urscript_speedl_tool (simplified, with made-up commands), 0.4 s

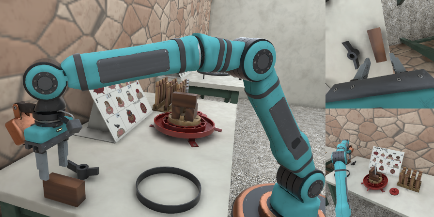R -252 336 531, 0 100 0, -30 0 -95, 55. Base. Camera 418, 2 30 95, 100 -5 0

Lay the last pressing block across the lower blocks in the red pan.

speedl(in_tool([0.000, 0.001, 0.051, 0.01, 0.01, 0.02]), a=5)
rq_move(219)
set_base([0.000, 0.000, 0.000])
